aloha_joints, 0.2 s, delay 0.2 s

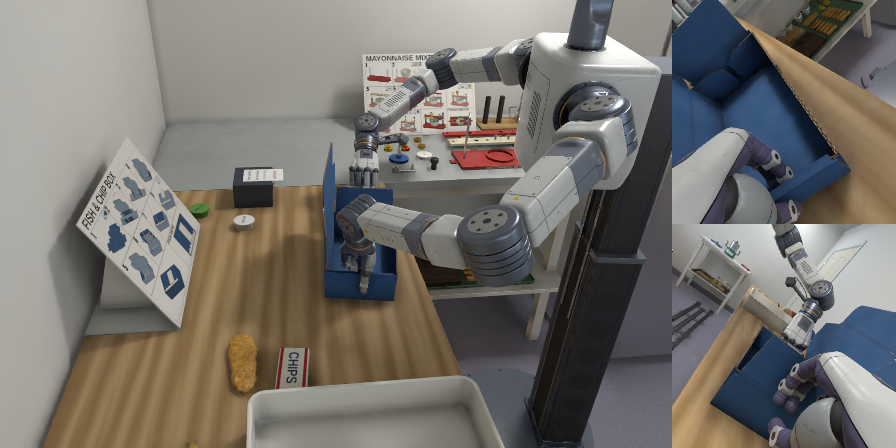R joints 62 56 -90 96 145 -41 -93, 465 -125 87, 1 45 -89, 1 89 45, 14, tips 17 36 120, 23 65 123, 6 65 122, -10 40 63, -21 39 57. L joints 67 49 -91 98 90 -55 -47, 476 172 32, 1 20 -98, 1 98 20, 4, tips 15 -32 124, 22 -50 124, 6 -51 123, -10 -43 56, -22 -42 51. Torso joints 782. Base. Camera 498 1186 797, 4 -86 -51, -100 -5 1
[1.162, 0.849, -1.587, 1.716, 1.575, -0.960, -0.814, 0.04, 0.015, -0.032, 0.124, 0.022, -0.050, 0.124, 0.006, -0.051, 0.123, -0.010, -0.043, 0.056, -0.022, -0.042, 0.051, 1.079, 0.983, -1.571, 1.684, 2.528, -0.723, -1.624, 0.14, 0.017, 0.036, 0.120, 0.023, 0.065, 0.123, 0.006, 0.065, 0.122, -0.010, 0.040, 0.063, -0.021, 0.039, 0.057, 0.782, 0.000, 0.000, 0.000]

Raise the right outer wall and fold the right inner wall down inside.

[1.152, 0.846, -1.593, 1.702, 1.575, -0.958, -0.824, 0.00, 0.017, -0.066, 0.109, 0.020, -0.039, 0.119, 0.004, -0.036, 0.114, -0.010, -0.044, 0.056, -0.022, -0.041, 0.051, 1.004, 0.926, -1.498, 1.667, 2.516, -0.705, -1.624, 0.53, 0.015, 0.015, 0.125, 0.024, 0.078, 0.126, 0.006, 0.084, 0.126, -0.010, 0.040, 0.066, -0.021, 0.039, 0.059, 0.782, 0.000, 0.000, 0.000]
